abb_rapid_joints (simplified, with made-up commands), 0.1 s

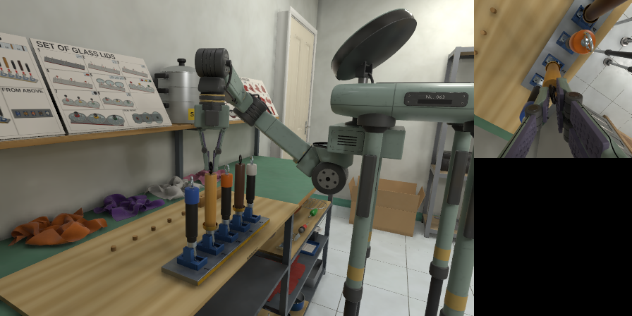R joints -4 124 -71 91 -55 106 161, 452 388 269, 0 0 -100, -83 -56 0, 9. Torso joints 619. Base. Camera 51 986 427, 47 -86 -19, -87 -48 3
MoveAbsJ [-3.7,123.8,-70.5,90.9,-54.5,105.6,161.1], v10, fine, tool0;
g_MoveTo 8.5;
Set_torso [619.5];
Set_base [0.0,0.0,0.0];

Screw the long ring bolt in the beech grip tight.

MoveAbsJ [-3.5,124.1,-70.8,90.9,-54.3,105.2,166.4], v20, fine, tool0;
g_MoveTo 9.2;
Set_base [0.1,-0.1,0.0];
